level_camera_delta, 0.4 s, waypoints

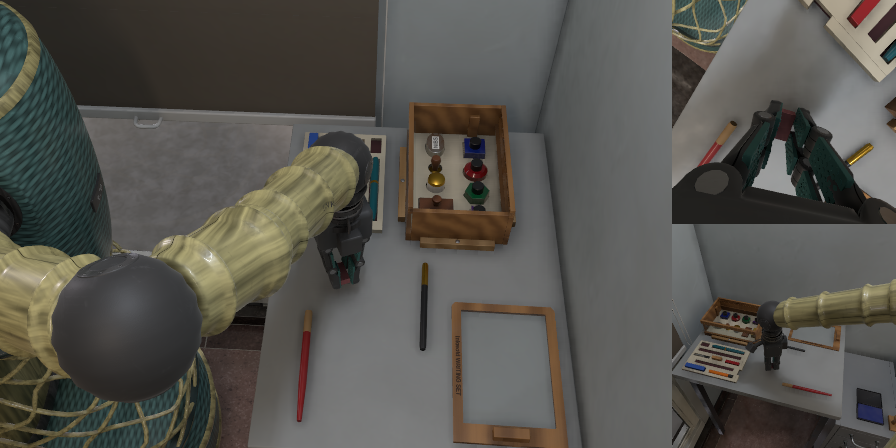R -5 1022 724, 0 100 0, 95 0 33, 17. Camera 1074, -1 78 62, 100 1 0

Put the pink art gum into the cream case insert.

R533496644501523501497
